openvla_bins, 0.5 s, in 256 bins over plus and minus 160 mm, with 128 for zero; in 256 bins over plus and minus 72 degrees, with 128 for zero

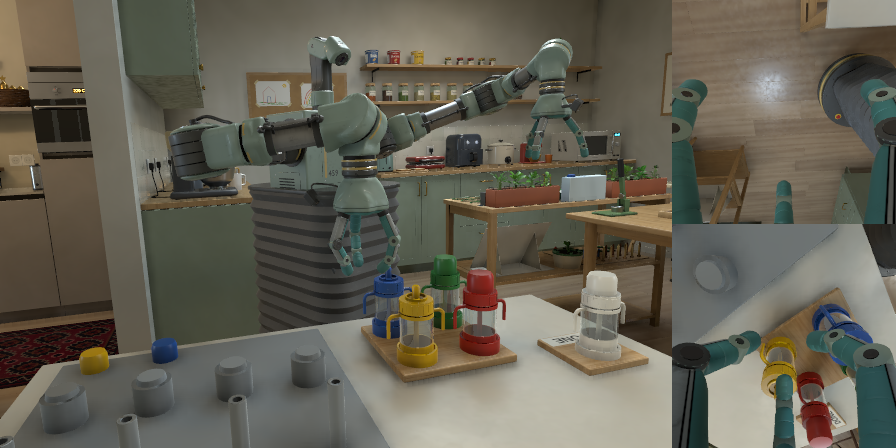R 46 68 766, 4 99 16, 77 -14 62, 49, tips 0 -33 146, 28 16 146, -28 17 147. L 557 -185 1162, 4 98 17, -73 14 -67, 142, tips 0 82 147, 71 -41 147, -71 -41 147. Base. Camera 373, -4 -98 -17

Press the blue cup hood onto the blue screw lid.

35 152 135 129 142 131 90 128 128 128 128 128 128 128 128 128 128 128 128 128 128 128 255 128 128 128 128 128 128 128 128 128 128 128 128
